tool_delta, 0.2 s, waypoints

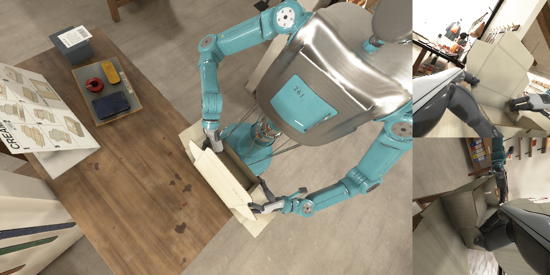R 117 774 207, -41 83 -38, 65 -2 -76, 0, tips 14 41 124, 19 53 126, 5 53 124. L 290 752 76, -72 17 67, 69 20 69, 96, tips 14 21 119, 21 -112 121, 4 -115 121. Base. Camera 822, 15 93 34, 99 -16 0

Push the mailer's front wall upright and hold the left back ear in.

R506499507501502499500t508526488i500480491m500494497 L497500502499500495500t499499500i501496498m500500500 B500500500
